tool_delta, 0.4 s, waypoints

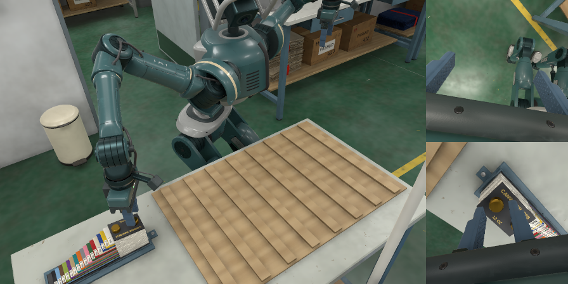R -242 656 525, -2 100 -1, -1 -1 -100, 32. L 430 556 1313, 1 100 0, -47 1 -88, 110. Base. Camera 1570, -4 63 77, 100 6 0

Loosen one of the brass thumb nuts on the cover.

R500500515500500521500 L500500500 B500500500
